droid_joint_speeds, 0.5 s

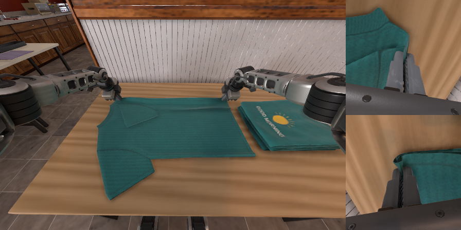R joints 84 28 -106 43 -87 49 -73, 683 -299 835, 43 1 -90, -90 0 -43, 3. L joints 83 29 -102 41 -87 50 -77, 683 316 836, 43 -1 -90, 90 0 43, 4. Torso joints 379. Base. Head 0 45. Camera 121 0 1255, 71 0 -71, 0 -100 0

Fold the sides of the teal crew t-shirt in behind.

[-0.05, -0.10, 0.04, -0.20, 0.05, 0.00, -0.12, 1.00, -0.05, -0.08, 0.02, -0.15, 0.02, -0.04, -0.08, 1.00, 0.000, 0.000, 0.000, 0.000, 0.00, 0.00]
